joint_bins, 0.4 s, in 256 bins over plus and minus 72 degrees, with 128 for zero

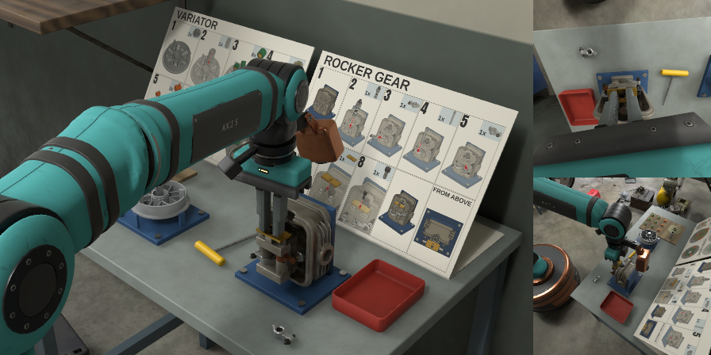R joints -15 10 91 0 80 8, 733 175 135, -1 0 -100, -12 99 0, 15. Camera -2 -428 756, 67 56 -49, 64 -77 0

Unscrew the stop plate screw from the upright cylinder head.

128 128 128 128 128 208 34
